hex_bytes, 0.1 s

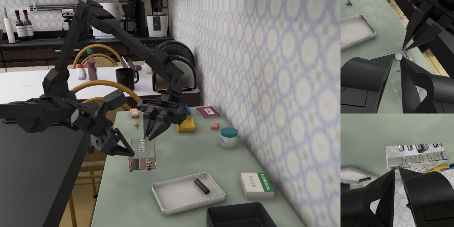R -114 355 652, 67 69 28, -38 0 93, 9. L -68 333 691, -39 63 -67, -87 0 50, 12. Camera 410, -1 36 93, 100 3 0

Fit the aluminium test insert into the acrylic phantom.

800800800800800800DE77F680480880A80081BF8C
